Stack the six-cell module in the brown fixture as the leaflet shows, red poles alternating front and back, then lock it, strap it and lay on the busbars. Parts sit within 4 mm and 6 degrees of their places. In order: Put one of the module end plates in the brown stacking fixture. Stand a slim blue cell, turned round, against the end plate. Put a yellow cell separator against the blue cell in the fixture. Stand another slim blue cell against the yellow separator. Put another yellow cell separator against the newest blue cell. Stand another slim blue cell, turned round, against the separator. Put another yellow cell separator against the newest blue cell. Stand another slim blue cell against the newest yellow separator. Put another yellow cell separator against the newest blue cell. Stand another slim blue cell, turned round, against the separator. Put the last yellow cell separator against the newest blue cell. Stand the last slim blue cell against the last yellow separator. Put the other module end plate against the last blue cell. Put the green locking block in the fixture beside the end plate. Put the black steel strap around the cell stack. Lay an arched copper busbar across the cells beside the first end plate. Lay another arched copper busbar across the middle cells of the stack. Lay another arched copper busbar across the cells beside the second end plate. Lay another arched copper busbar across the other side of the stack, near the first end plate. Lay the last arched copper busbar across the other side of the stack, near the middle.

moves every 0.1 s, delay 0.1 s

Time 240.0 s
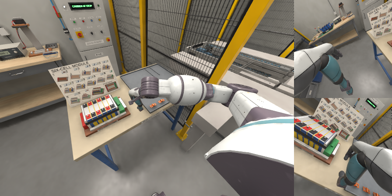C546 R483626355499600501445499584030t524523635i524594640m508554593e612586335 L342571247500600501574500433119t521514652i530370654m506370654e377495116 E472546

R531518522t500504499i501496497
R530519521t500500499i500497500
R531520521t500499500i500497500
R531522521t500501500
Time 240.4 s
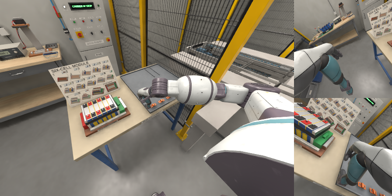C546 R496633364499600502446498584023t524528633i525588635m508554593e625580329 L342571247500600501574500433119t521514652i530370654m506370654e377495116 E472546

R531522521t500501500i500499499
R527521519t501504499i501496499m500500498
R524518516t500502500i500500501m500501500
R517514512501500501500t500502500i500498500
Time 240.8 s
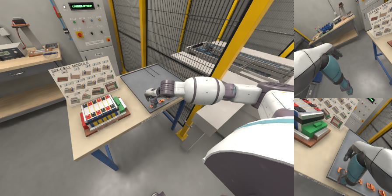C546 R507642372499600502446498584019t524530633i526584634m508554592e634574323 L342571247500600501574500433119t521514652i530370654m506370654e377495116 E472546

R511509508i500501500m500500501
R504504503i500501500
R502501501
Rt500499500
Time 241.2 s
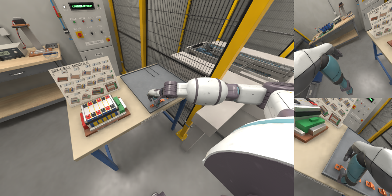C546 R511645374498600502446497584018t524531633i526585635m508554593e637572320 L342571247500600500574500433119t521514652i530370654m506370654e377495116 E472546

hold
hold
R501507500500501500500
R503513499
R503517499e499502500
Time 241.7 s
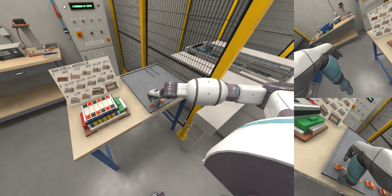C546 R512647374498600502446497584019t524531633i525585635m508554593e637572320 L342571247500600500574500433119t521514652i530370654m506370654e377495116 E472546

R502514500500501500500
R500508500
R500504499
Rt500500501
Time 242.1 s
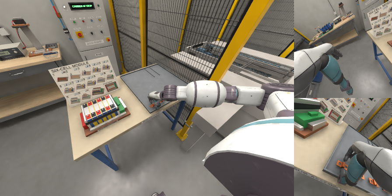C546 R512651374499600502447497585018t524531632i525585635m508554593e637573320 L342571247500600500574500433119t521514652i530370654m506370654e377495116 E472546

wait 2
Rt500502501i500497500
R500502500t500504500i500495500
Rt500504500
Rt500503500i500495500
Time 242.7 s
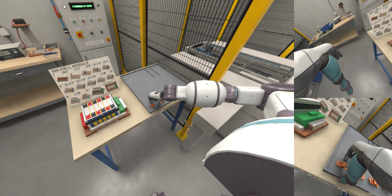C546 R512651374499600502447498585014t524534633i526582635m508554593e637573320 L342571247500600500574500433119t521514652i530370654m506370654e377495116 E472546

Ri500495500
Rt500502500i500495500
Rt500503500i500495500
Rt500501500i500499500
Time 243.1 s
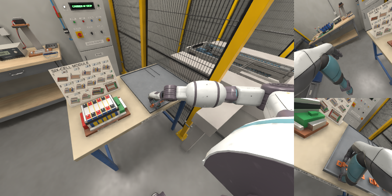C546 R512651374499600502447498585008t524537633i526576636m508554593e637573320 L342571247500600500574500433119t521514652i530370654m506370654e377495116 E472546

Ri500499499
Rt501502499i501497498m500500497
Rt501504498i501495497m500499496
Ri501495498m500500496
R499498500t501505499i501494499m500500496
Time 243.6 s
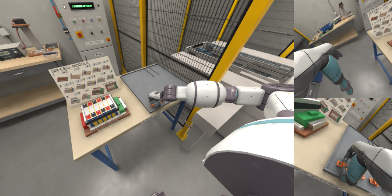C546 R512651374499600502447497585007t524537632i527575635m509554589e637573320 L342571247500600500574500433119t521514652i530370654m506370654e377495116 E472546

R497493499m500500496
R490486496i501494498m500500496
R479480491m500500496
R467476486
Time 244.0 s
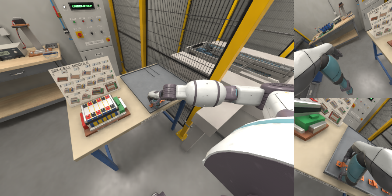C546 R510648373498600502447497585007t524537633i527575636m509554584e636573320 L342571247500600500574500433119t521514652i530370654m506370654e377495116 E472546

R458475483m500500496
R452475481
R451476480e457524524
R450476480m500502498e453522525
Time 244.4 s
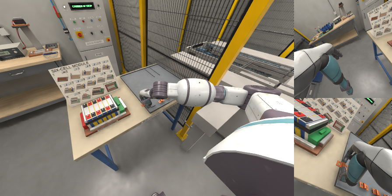C546 R493638366498600502447497585007t524537633i527575636m509554580e626581327 L342571247500600500574500433119t521514652i530370654m506370654e377495116 E472546

R450475480e449521525
R450476478e445521523
R450476479e442518522
R449477479e440515521
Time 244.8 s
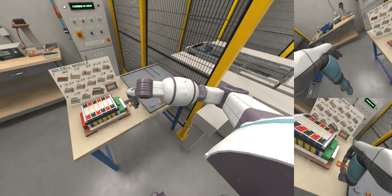C546 R473628358498600502447497585008t524537633i527575636m509556578e606590337 L342571247500600500574500433119t521514652i530370654m506370654e377495116 E472546

R449480479
R449482479
R449486480
R449490479e438508509
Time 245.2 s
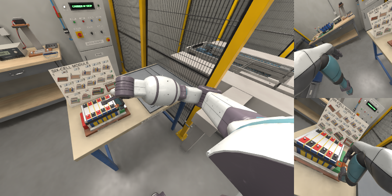C546 R453620350499600502447497585008t524537633i527575636m509556578e581596344 L342571247500600500574500433119t521514652i530370654m506370654e377495116 E472546

R449495479499500500500e439506506
R449498479e441505503
R448501479e442507498
R452503480e447506496
